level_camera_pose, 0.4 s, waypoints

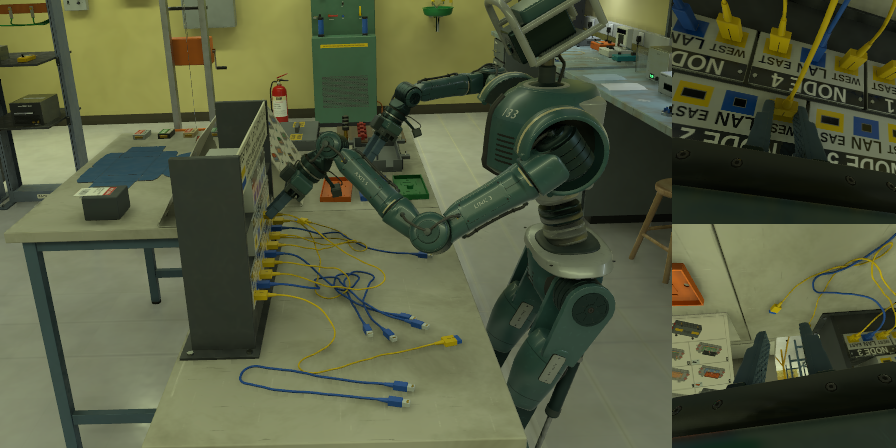R 74 560 1953, -57 81 -15, 25 0 -97, 35. L -167 558 1517, -70 71 0, 0 -1 -100, 23. Base. Camera 1615, -1 37 93, 100 3 0
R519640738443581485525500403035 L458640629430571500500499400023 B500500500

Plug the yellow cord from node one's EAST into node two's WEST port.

R518640738 L458640629429571499500499400035
